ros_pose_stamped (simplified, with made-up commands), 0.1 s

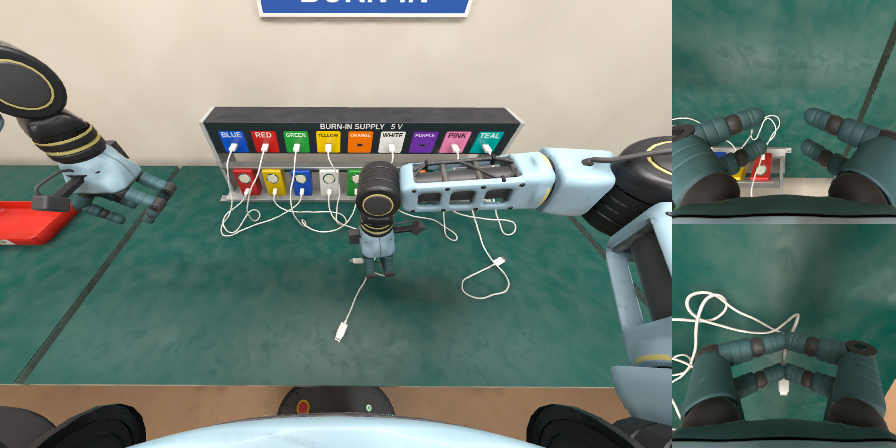R 393 -88 64, 0 -11 -99, -100 -8 1, 0, tips 19 -4 108, 19 5 108, -19 5 109, -19 -6 109. L 400 347 211, 0 0 -100, -1 100 0, 34, tips 19 25 110, 19 -25 109, -19 -25 109, -19 25 110. Base. Head 0 50. Camera 130 1 516, 64 0 -77, 0 -100 0
right_pose: {position: {x: 0.3926, y: -0.0875, z: 0.0644}, orientation: {x: 0.733, y: -0.678, z: 0.037, w: 0.038}}
right_gripper: {position: 0.0000}
right_thumb: {thumb_x: 0.0186, thumb_y: -0.0042, thumb_z: 0.1080}
right_index: {index_x: 0.0186, index_y: 0.0054, index_z: 0.1084}
right_middle: {middle_x: -0.0186, middle_y: 0.0053, middle_z: 0.1087}
right_ring: {ring_x: -0.0186, ring_y: -0.0059, ring_z: 0.1087}
left_pose: {position: {x: 0.4000, y: 0.3466, z: 0.2109}, orientation: {x: -0.003, y: 1.000, z: 0.000, w: 0.000}}
left_gripper: {position: 0.0337}
left_thumb: {thumb_x: 0.0186, thumb_y: 0.0250, thumb_z: 0.1096}
left_index: {index_x: 0.0186, index_y: -0.0249, index_z: 0.1095}
left_middle: {middle_x: -0.0186, middle_y: -0.0252, middle_z: 0.1094}
left_ring: {ring_x: -0.0186, ring_y: 0.0252, ring_z: 0.1095}
base: {forward: 0.0000, left: 0.0000, turn_left: 0.000}
head: {pan: 0.001, tilt: 0.874}

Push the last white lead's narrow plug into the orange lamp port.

right_pose: {position: {x: 0.4283, y: -0.1217, z: 0.0670}, orientation: {x: 0.590, y: -0.805, z: 0.032, w: 0.042}}
right_thumb: {thumb_x: 0.0186, thumb_y: 0.0058, thumb_z: 0.0990}
right_index: {index_x: 0.0186, index_y: -0.0111, index_z: 0.0929}
right_middle: {middle_x: -0.0186, middle_y: -0.0112, middle_z: 0.0932}
right_ring: {ring_x: -0.0186, ring_y: 0.0106, ring_z: 0.0932}
left_pose: {position: {x: 0.4000, y: 0.3466, z: 0.2108}, orientation: {x: -0.004, y: 1.000, z: 0.001, w: 0.000}}
left_gripper: {position: 0.0338}
left_thumb: {thumb_x: 0.0186, thumb_y: 0.0249, thumb_z: 0.1099}
left_index: {index_x: 0.0186, index_y: -0.0254, index_z: 0.1099}
left_middle: {middle_x: -0.0186, middle_y: -0.0255, middle_z: 0.1094}
left_ring: {ring_x: -0.0186, ring_y: 0.0255, ring_z: 0.1095}
base: {forward: 0.0000, left: 0.0001, turn_left: 0.000}
head: {pan: 0.000, tilt: 0.873}
